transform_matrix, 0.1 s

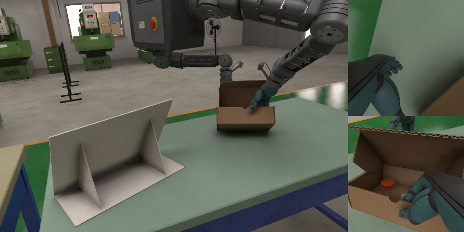R 283 -175 133, -63 5 -77, 57 70 -42, 0, tips 16 41 124, 21 53 125, 4 52 124, -12 52 121. L 365 48 109, -59 -58 -56, -46 -32 83, 96, tips 15 25 116, 21 -119 116, 4 -119 118, -13 -120 114. Base. Camera -525 -903 521, 47 81 -35, 85 -52 -7
right matrix: -0.523 0.572 -0.632 0.283 0.709 0.703 0.050 -0.175 0.473 -0.422 -0.773 0.133; gripper: 0.000; thumb: 0.016 0.041 0.124; index: 0.021 0.053 0.125; middle: 0.004 0.052 0.124; ring: -0.012 0.052 0.121
left matrix: 0.659 -0.464 -0.593 0.365 -0.748 -0.319 -0.582 0.048 0.081 0.826 -0.557 0.109; gripper: 0.096; thumb: 0.015 0.025 0.116; index: 0.021 -0.119 0.116; middle: 0.004 -0.119 0.118; ring: -0.013 -0.120 0.114
base: 0.000 0.000 0.000

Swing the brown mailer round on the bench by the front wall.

right matrix: -0.510 0.563 -0.650 0.286 0.721 0.692 0.033 -0.172 0.468 -0.452 -0.759 0.137; thumb: 0.020 0.073 0.107; index: 0.019 0.034 0.116; middle: 0.005 0.045 0.120; ring: -0.012 0.048 0.120
left matrix: 0.659 -0.464 -0.593 0.364 -0.748 -0.319 -0.582 0.048 0.081 0.827 -0.557 0.109; thumb: 0.016 0.025 0.116; index: 0.021 -0.119 0.117; middle: 0.004 -0.118 0.118
